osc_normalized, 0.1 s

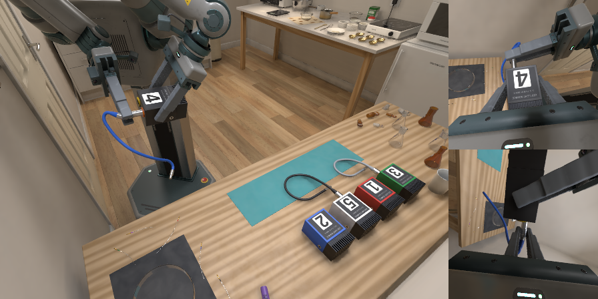R 478 265 352, 64 62 -46, 27 38 89, 17. L 410 307 347, 21 -61 -76, -73 -62 29, 75. Camera 889 624 672, -72 -20 -67, -24 97 -4

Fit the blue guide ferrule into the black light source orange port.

[-0.009, 0.010, -0.002, 0.000, 0.000, 0.000, 1.00, 0.000, 0.000, 0.000, 0.000, 0.000, 0.000, -0.01]
